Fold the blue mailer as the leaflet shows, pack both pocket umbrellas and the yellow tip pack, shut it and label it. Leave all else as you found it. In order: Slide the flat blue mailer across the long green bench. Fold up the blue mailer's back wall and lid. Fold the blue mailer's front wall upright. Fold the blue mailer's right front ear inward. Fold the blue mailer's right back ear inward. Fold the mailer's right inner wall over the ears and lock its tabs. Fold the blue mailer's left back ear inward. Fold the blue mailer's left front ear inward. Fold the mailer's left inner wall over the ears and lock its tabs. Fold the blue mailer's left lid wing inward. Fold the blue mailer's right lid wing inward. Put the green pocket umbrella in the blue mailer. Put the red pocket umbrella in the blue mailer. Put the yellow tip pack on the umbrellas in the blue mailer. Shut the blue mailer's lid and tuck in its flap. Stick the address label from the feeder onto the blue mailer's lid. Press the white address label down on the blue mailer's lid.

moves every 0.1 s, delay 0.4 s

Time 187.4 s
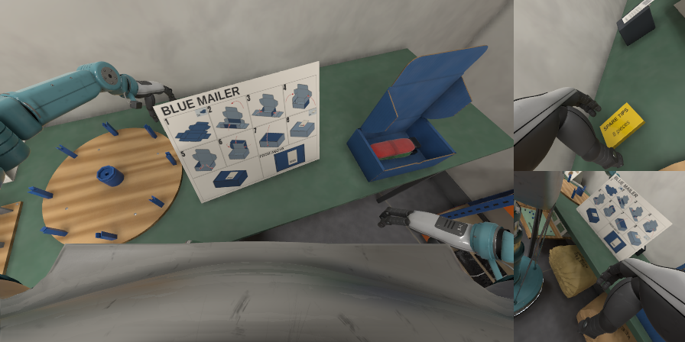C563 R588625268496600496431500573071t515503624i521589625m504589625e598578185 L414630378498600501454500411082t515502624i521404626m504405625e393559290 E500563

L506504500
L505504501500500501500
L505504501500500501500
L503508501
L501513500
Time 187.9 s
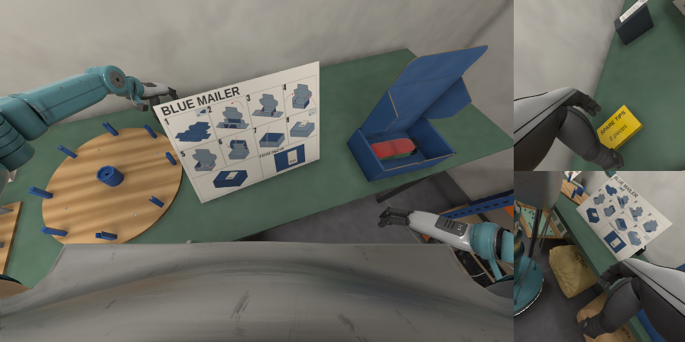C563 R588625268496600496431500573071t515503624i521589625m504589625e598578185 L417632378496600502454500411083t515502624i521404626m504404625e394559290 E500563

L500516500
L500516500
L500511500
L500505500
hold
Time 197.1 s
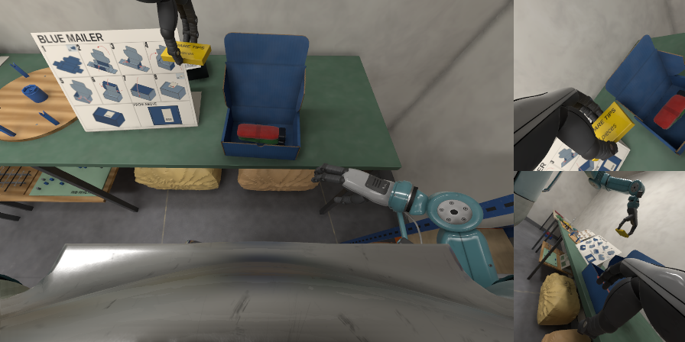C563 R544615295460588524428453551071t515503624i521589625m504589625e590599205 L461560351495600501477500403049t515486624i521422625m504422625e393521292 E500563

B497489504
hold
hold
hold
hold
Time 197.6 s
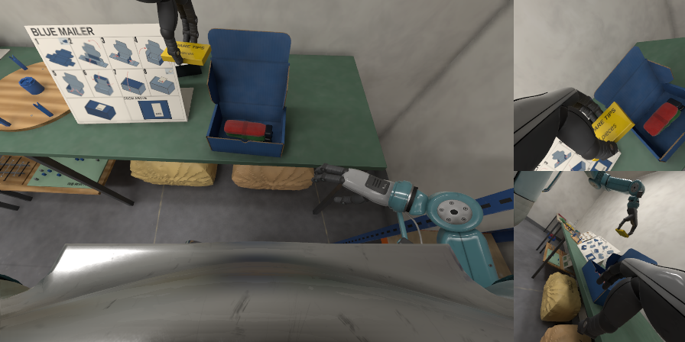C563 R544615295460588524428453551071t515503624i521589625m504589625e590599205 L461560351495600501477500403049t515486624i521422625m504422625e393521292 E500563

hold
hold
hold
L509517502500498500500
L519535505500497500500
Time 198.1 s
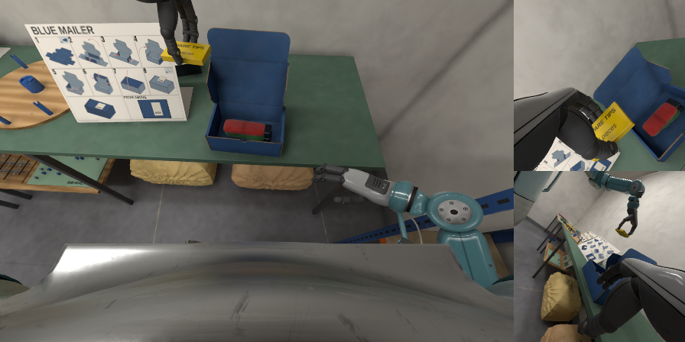C563 R544615295460588524428453551071t515503624i521589625m504589625e590599205 L461560351495600501477500403049t515486624i521422625m504422625e393521292 E500563

L524544505500497500500
L523543504500497500500
L522543503501497500500e518518513
L522543503501497500500t500482497i499510499m501508498e519518512
L523543503e522520512
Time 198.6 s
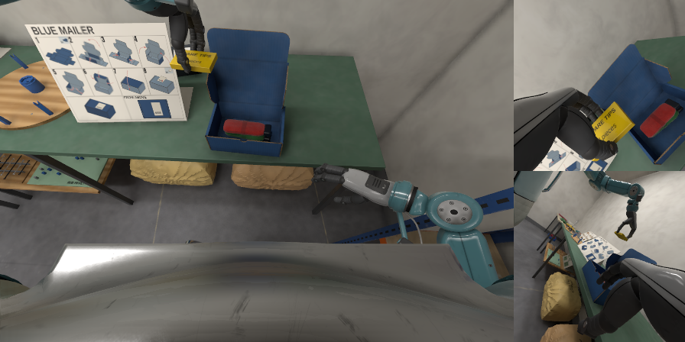C563 R544615295460588524428453551071t515503624i521589625m504589625e590599205 L466569353495600501480500402049t515486624i521422625m504422625e398526297 E500563

L523543502500498500500e523522511
L523544501500498500500e525524510
L523543502500497500500e525525508
L523543502500497499500e526525506
L521540501501498499500e524525504
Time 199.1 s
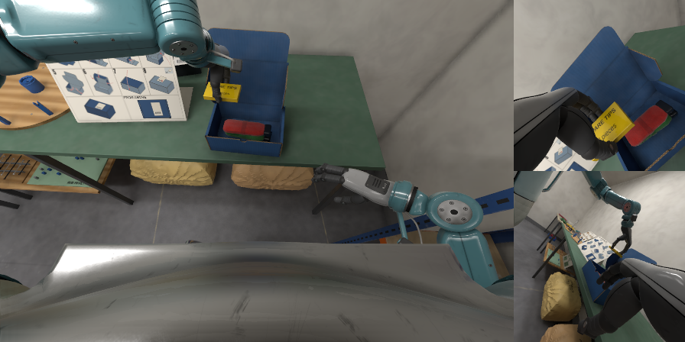C563 R544615295460588524428453551071t515503624i521589625m504589625e590599205 L476589354495600501485500401049t515486624i521422625m505422625e407534302 E500563

L513525501501499500500e516515502
L505509500
hold
hold
hold
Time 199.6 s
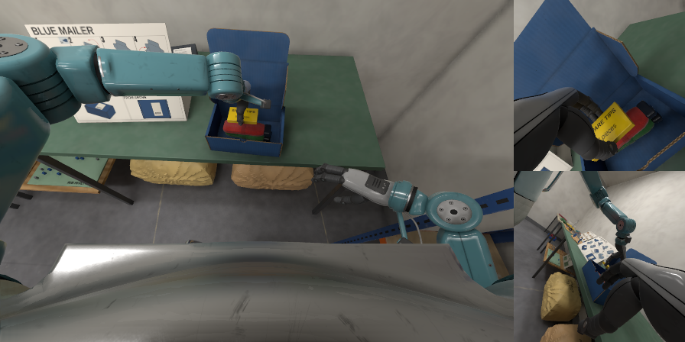C563 R544615295460588524428453551071t515503624i521589625m504589625e590599205 L488612355495600500489500401049t515486624i521422625m505422625e420547306 E500563

hold
hold
hold
L499499501
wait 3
L501510509
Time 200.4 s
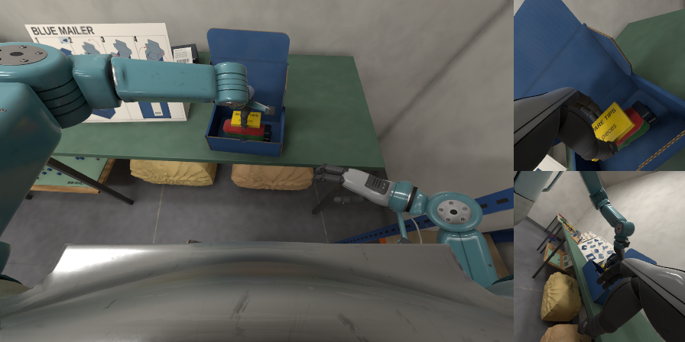C563 R544615295460588524428453551071t515503624i521589625m504589625e590599205 L489614355495600501489500401049t515486624i521422625m505422625e421548307 E500563

L502520516500501500500
L502524514
L501521508
L500517503
L500513501
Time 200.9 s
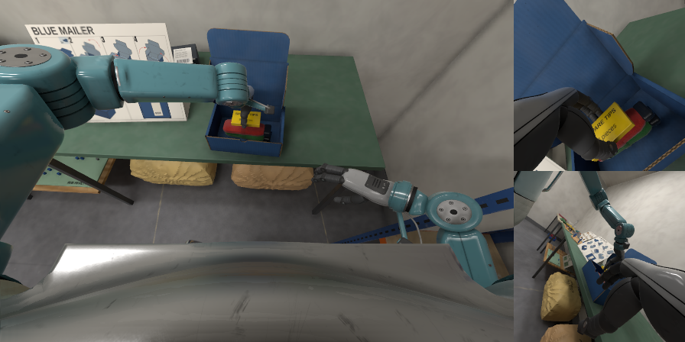C563 R544615296460588524428453551071t515503624i521589625m504589625e590599205 L489617358495600500489500401049t515486624i521422625m505422625e422549307 E500563

L500507500
hold
hold
Lt501486498i500508499m500506499
Lt500495500i500503500m500502500
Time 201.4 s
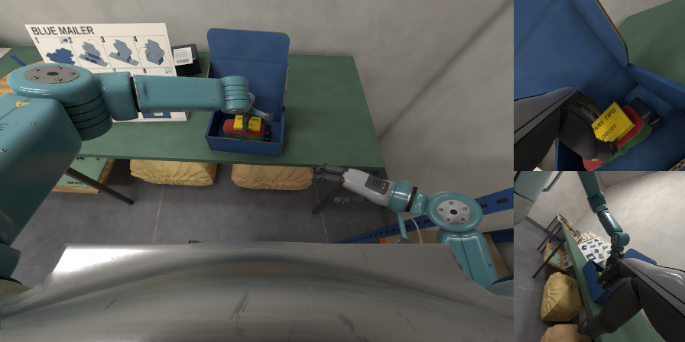C563 R544615295460588524428453551071t515503624i521589625m504589625e590599205 L490626361495600500488500401049t515486624i521422625m505422625e426555306 E500563

Lt500501500i500499500m500499500
Lt500501500i500499500m500499500
Lt500501500i500498500m500498500
Lt500502500i500498500m500498500
Lt500505500i500494500m500494500
Lt500508500i500491500m500491500
Lt500506500
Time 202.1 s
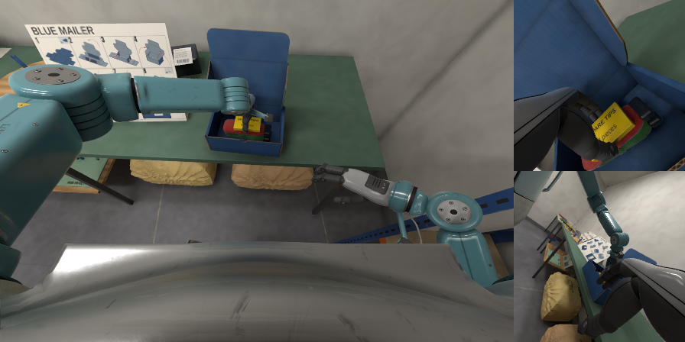C563 R544615295460588524428453551071t515503624i521589625m504589625e590599205 L490626361495600501488500401053t515488624i521420626m505420626e426555306 E500563

hold
L500499500
L500491500
L500481498e496486503
L499470488
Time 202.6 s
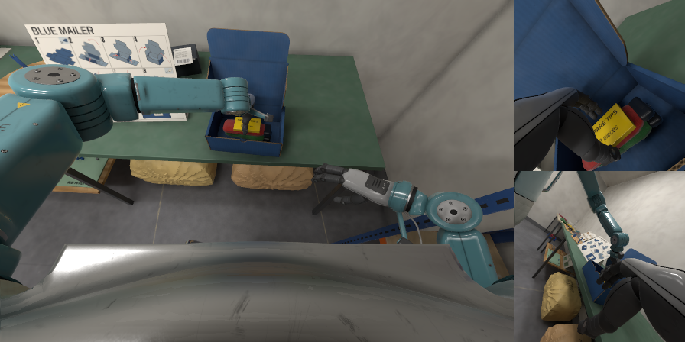C563 R544615295460588524428453551071t515503624i521589625m504589625e590599205 L490626361495600501489500401069t515496624i521411626m505411626e426555306 E500563

L497466480
L497476484
hold
L500500499
hold
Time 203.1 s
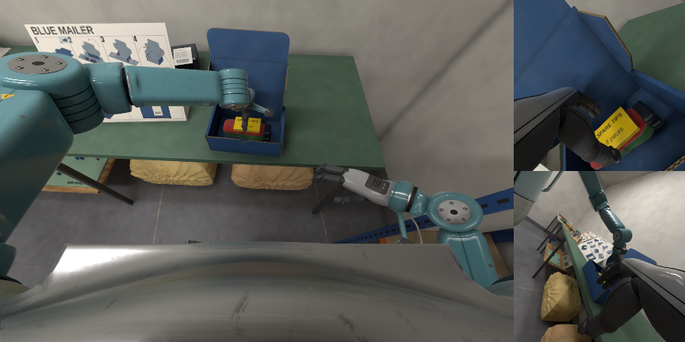C563 R544615295460588524428453551071t515503624i521589625m504589625e590599205 L490618359495600501488500401070t515496624i521411626m505411626e423550307 E500563

hold
hold
hold
hold
hold
L501500499e500506499
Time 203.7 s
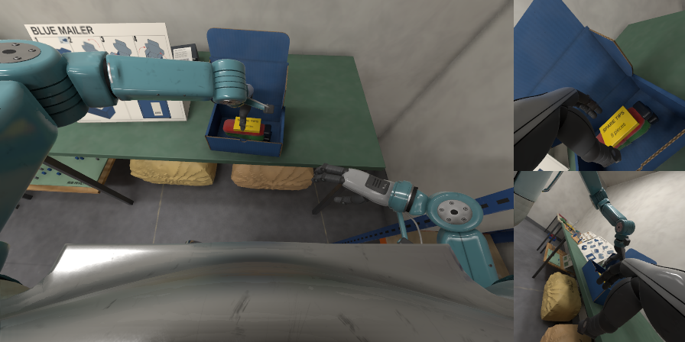C563 R544615295460588524428453551071t515503624i521589625m504589625e590599205 L489613355495600501489500401070t515496624i521411626m505411626e420547306 E500563

Le498520496
Le497530492
Le498534490
Le501534489
L500501500e503534489
Le506532488
Le508531487
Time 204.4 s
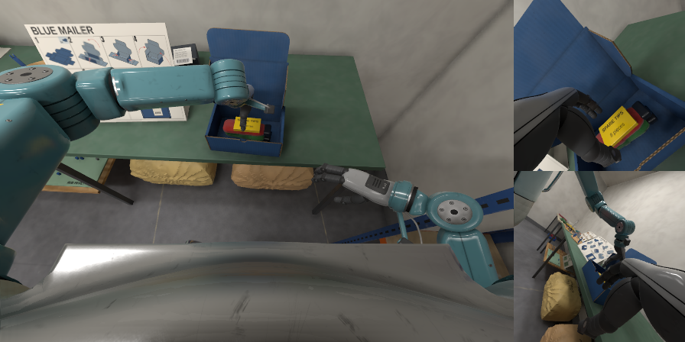C563 R544615295460588524428453551071t515503624i521589625m504589625e590599205 L489613355495600501488500401070t515496624i521411626m505411626e420558304 E500563

L500500500e510528486
Le507519491
hold
hold
L500500500
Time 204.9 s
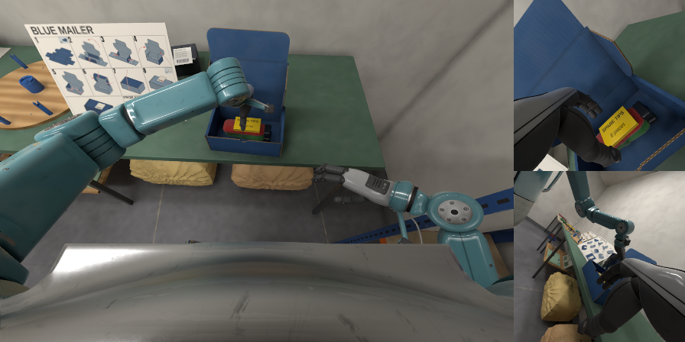C563 R544615295460588524428453551071t515503624i521589625m504589625e590599205 L489612355495600500488500401070t515496624i521411626m505411626e422571299 E500563

hold
Ri500501500m500501500 Lt500499500m499501500
R500500508496502503500t500494500i500507500m500507500 Lt500493500i500506500m499507500
R500500518489504508500t500489500i500512500m500512500 Lt500488500i500511500m500512500
R500500525485505511500t500486499i500514499m500515500 Lt500488500i500511500m500512500
R500500527485505512500 Lt500489500i500511500m500512500
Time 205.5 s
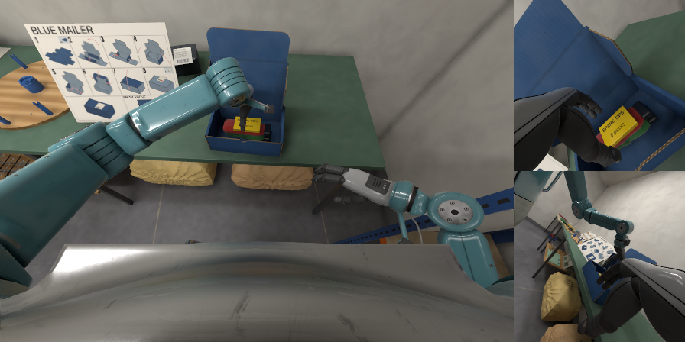C563 R544615295460588524428453551071t515503624i521589625m504589625e590599205 L489612355495600501488500401070t515496624i521411626m505411626e424576297 E500563

R500500527485505512500i500504499 Lt500490500i500512500m500512500
R500501526485505512500 Lt500491500i500506500m500506500
R500501526485506511500 Lt500497500i500506500m500505500
R500501526485506511500t501499500 Lt500497500
R500501526485505512500 Lt500497499i500504499m500503499
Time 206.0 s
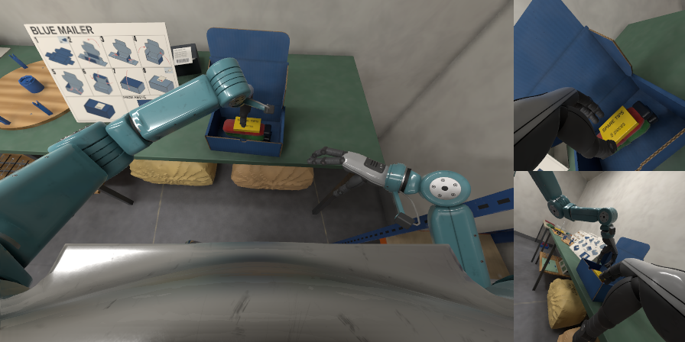C563 R544615305447584509440455566096t515489623i521605624m504605625e591602217 L489612354495600501489500401042t515482625i521424626m504426626e424576297 E500563

R500501525485505512500e492503527 Lt500499500i500501500m500500499
R499501525485506511500 Lt500499500
R499502525485506511500 Lm500499500
R500502526485506511500 Lt500499500
R500502526485505511500
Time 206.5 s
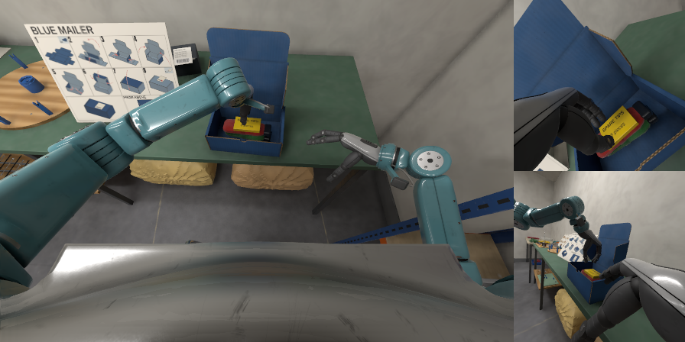C563 R543615318430571493455465582096t515488623i521606624m504606625e591605232 L489612355495600501489500401026t515475624i521433625m504433625e424576297 E500563

R499502525485505511500
R499502525485506511500 L500499500
R499502525485506512500 L503485502504500499500
R500502525485506512500 L507465504511501497500
R500502524485506511500 L510452505515501496500
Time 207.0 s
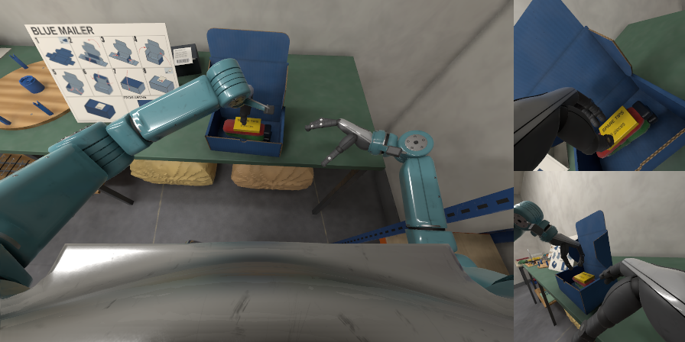C563 R542615333415550482470484594096t516488623i521606624m504606625e586605249 L489613355495600501489500401027t515474624i521432626m504432625e424576297 E500563

R499502524485506511500 L510448505515500497500
R499502524485505511500 L510449504515500497500
R499502524485505511500 L510449505515500497500e503485509
R498502524485506511500 L511450506515500496500e504483509
R498502524484506511500 L513450507515500496500e507483509
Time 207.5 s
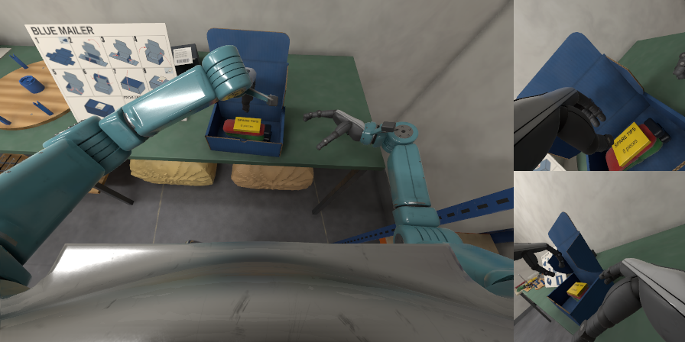C563 R541615346405525480481506598096t516488623i521606624m504606625e583603260 L493595357499598519488519402027t515474624i521432626m504432625e424572299 E500563

R497503525484506511500 L519456511513500497500e515483510
R494506526485506511500 L526463517509500498500
R485512525489504508500 L528474524505500499500
R473519522494502504500 L526484529
R465518516498501501500 L518496528
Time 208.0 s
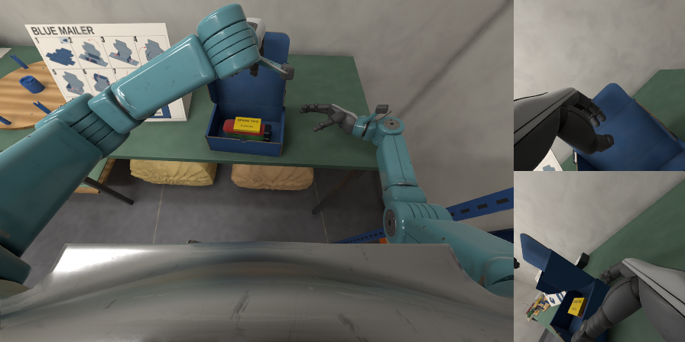C563 R540615359401499486486530594096t516488623i521606624m504606625e579599272 L500569362505590544490544411027t515474624i521432626m504432625e428564304 E500563

R464512509 L509507522
R472506500 L502515513
R482503492 L500521505
R491501491 L500516501
hold
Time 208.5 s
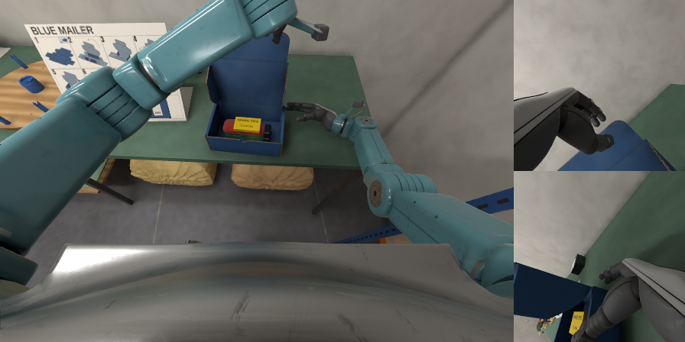C563 R528622368401489490487539591096t516488623i521606624m504606625e571593283 L510562374505588547491548413027t515474624i521432626m504432625e440557306 E500563

hold
L499501500
R499500499
L500500500
Rm500498501
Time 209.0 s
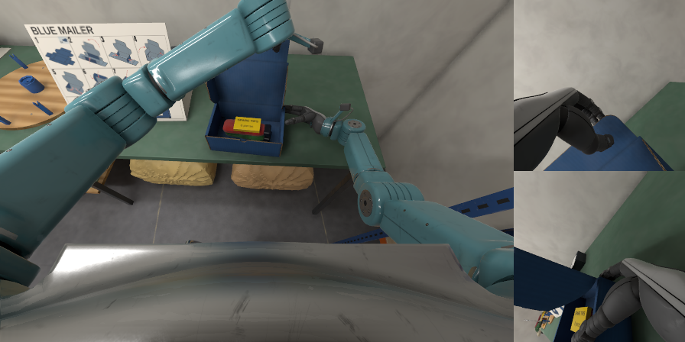C563 R521623366401490491487539591096t516488623i521606624m504607625e566597280 L511568376505588548490548413027t515474624i521432626m504432625e440560306 E500563

hold
Lt500499500i500502500
Rm500497500 Lt500495500i500506500m500504500
Li500506500
Rm500497500 Lt500495500i500507499m500504500
R500500500 Lt500496500i500507499m500504500
Lt500496500i500506500m500504500
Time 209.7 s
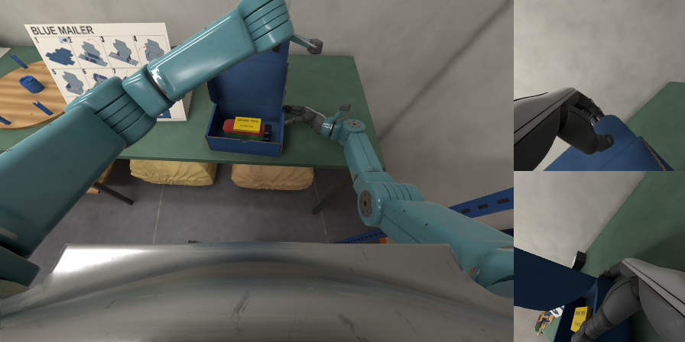C563 R521623366401490491487539591096t516488623i521606624m504608625e566597279 L511568376505588548490548413026t515474624i521433626m504432625e440560305 E500563

Lt500496500m500504500
Lt500496500i500505500m500505500
Lt500495500i500506500m500505500
Rm500498501 Lt500495500m500505500
Lt499500500i500501499m500505500
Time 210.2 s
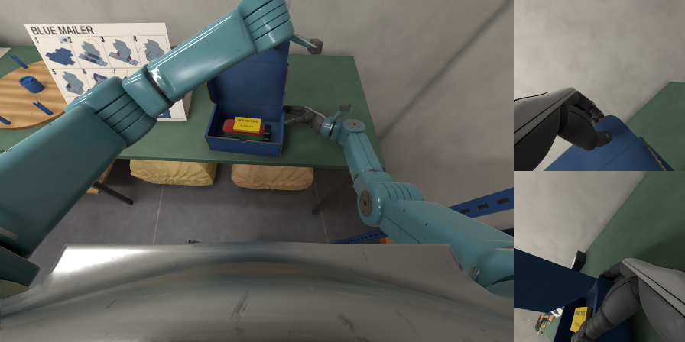C563 R521623366401490490487539591096t516488623i521606624m504606625e566597279 L511568376505588548490548413012t515467624i521443625m504438625e440560306 E500563

Lt500500499m500505500
Lt500494498i500507498m500500499
Lt502477492i499515495m500504497
Rm500499500 Lt504464483i497524489m501509494
Lt506458476i496529484m501512493
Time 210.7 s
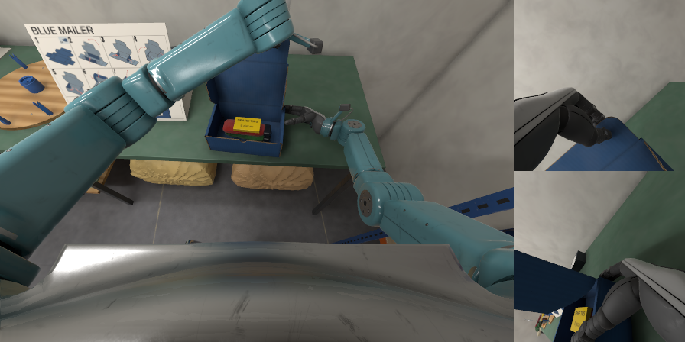C563 R521623366401490490487539591096t516488623i521606624m504606626e566597280 L511568376506588548490548413003t515464625i521446626m504446625e440560306 E500563

hold
Lt506460477
hold
hold
hold
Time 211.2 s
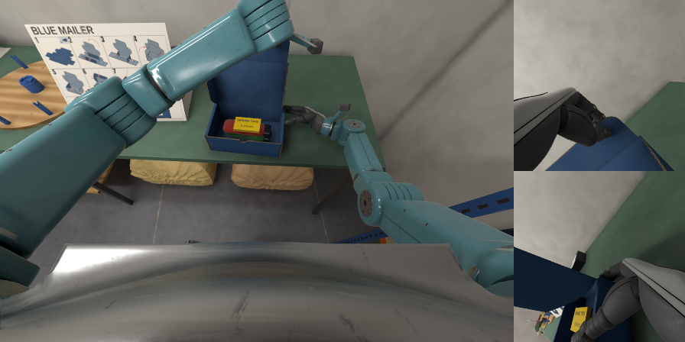C563 R521623366401490490487539591096t516488623i521606624m504606625e566597280 L511568376505588547491548413000t515461624i522449626m505448624e440560306 E500563

L499500496505500500500
L499501488511500499500
L498501483514500499500e485513495
L498501481514500498500
L498503482515500498500
L499505483515500499500
L499506483515500499500
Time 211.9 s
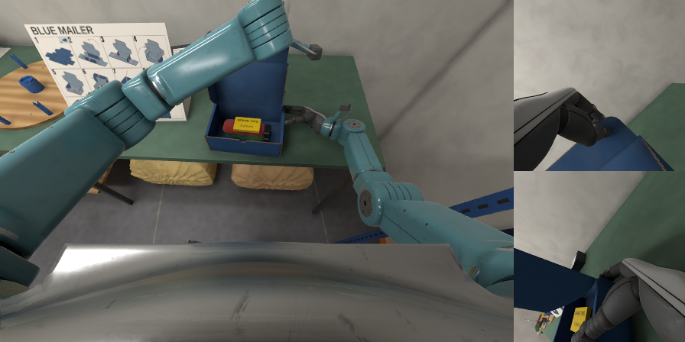C563 R521623366401490490487539591096t516488623i521606624m504606625e566597279 L510569374506585553491553416000t515461624i521449626m505448624e439563305 E500563

L498507483515501498500
Rm499499500 L498509483515501498500
L498512484516500499500
L499515485518499498500e495516489
L499519486520500498500e496516489
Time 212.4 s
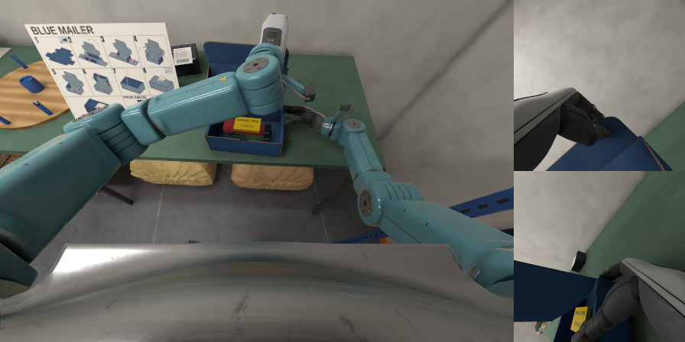C563 R521623366401490490487539591096t516488623i521606624m504606625e566597280 L510570366508569572493572431000t515461624i521449626m505448624e433570301 E500563

L499524488520500498500e498516488
L499528490520500498500
L500531494520500499500
Rm500498500 L500533498519500499500
L501534502519500498500
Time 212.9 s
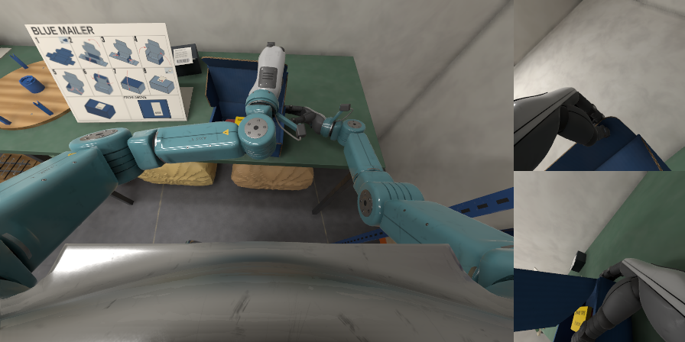C563 R521623366401490490487539591096t516488623i521606624m504607625e566597280 L509574358510544589496590456000t515460624i521449626m505447624e430579296 E500563

L501534505519500498500
L501526505513500499500
L501515503505500500500
Rm501499501
hold
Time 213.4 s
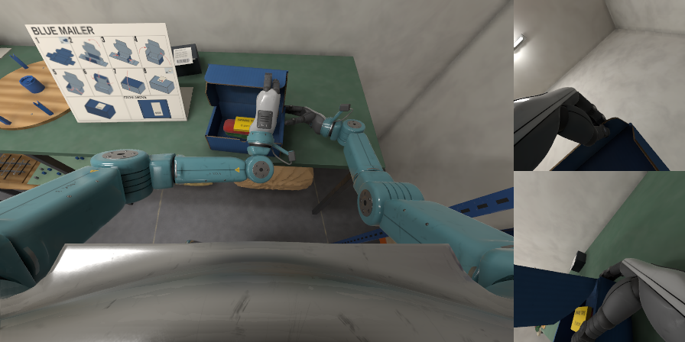C563 R521623366401490490487539591096t516488623i521606624m504606625e566597280 L508588355511505599500600495000t515460624i521449626m505448623e437588289 E500563

hold
L499507491
R500500501498500501500 L498508479496501501500e488504497
R501498503493501502500m499498500 L497510473
R501496505487502504500 L497512475i497529484m500510495
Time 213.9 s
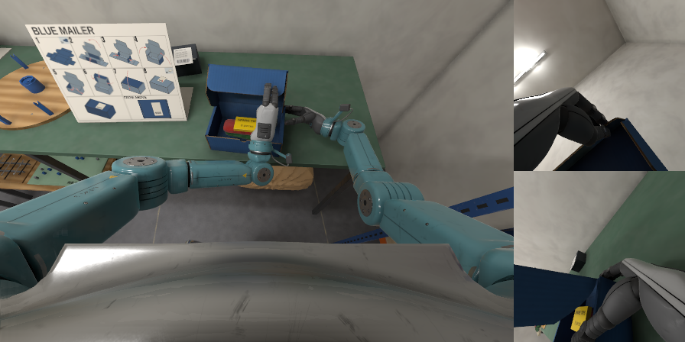C563 R521623366401490490487539591096t516488623i521606624m505607625e566597280 L508591356511493599501600506000t515461624i521449626m505448623e441589288 E500563

R502495505483503505500 L497514476496500501500
R502495505483503505500 L497516476495500501500
R502495505483503505500 L496517476493500501500
R501495505483503505500 L496518477492499502500
R501495506483503504500 L497519479492499502500
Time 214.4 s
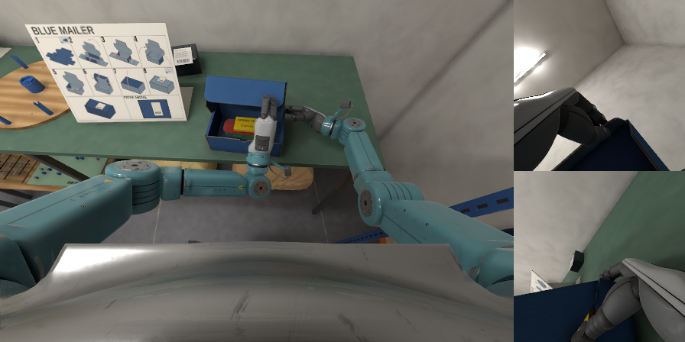C563 R521622367401486493487548587096t516488623i521606624m504606625e567597280 L507593346513495599501600505000t515461624i521449626m504448623e436591286 E500563

R500495506483503503500 L497519482492499501500
R499495506484503502500 L498514489
R498496505487503500500 L499507497497500501500
R495497502495501493500m500499500 Lt507460476i497528484m501509496
R493498499502499487500e509501496
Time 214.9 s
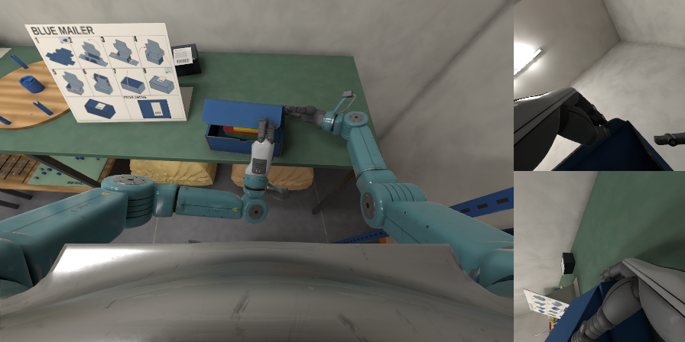C563 R522619370403478504487571569096t516488623i521606624m504606625e568597279 L506600333513504599500600496000t515461624i521449626m503448623e432596280 E500563

R491499498506498484500e513500496
R491500497507498484500m500500501e511500497
R492501496510497486500e506502495
R495502496511497490500e503504494
R497502497508498495500
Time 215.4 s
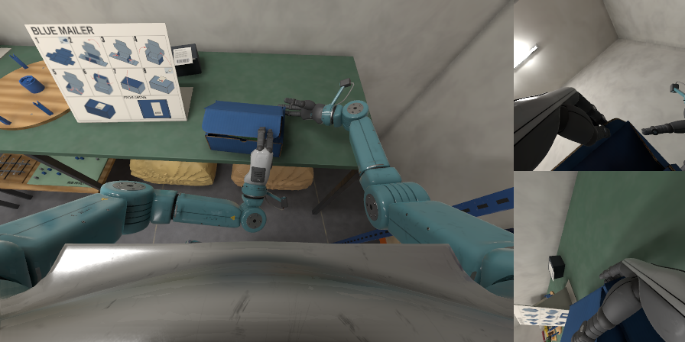C563 R520617372401486510495581558096t516488623i521606624m504606625e570597279 L505603329513507599499600493000t515461624i521449626m503448623e431597278 E500563

R499501499503499498500m499500500
Rm499500499
hold
hold
hold
